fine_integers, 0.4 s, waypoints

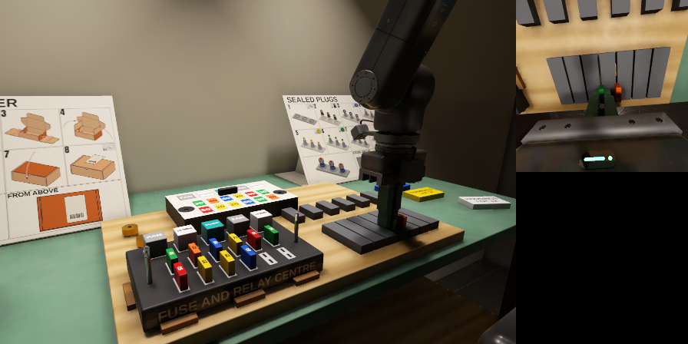R 388 -40 56, 0 0 -100, -3 -100 0, 8. Camera 71 415 270, 83 -50 -25, -51 -86 0
38785,-4038,5649,31394,-442,-49,768

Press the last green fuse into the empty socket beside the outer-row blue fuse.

38721,-1029,11476,31395,-445,-11,0
